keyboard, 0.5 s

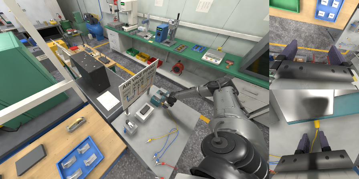R 312 802 462, -11 99 10, 67 0 74, 32. L -404 320 -150, 0 100 0, 69 0 73, 94. Base. Camera 1717, 0 77 64, 100 0 0

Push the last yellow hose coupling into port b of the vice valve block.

R> a14 r14 s109 q15
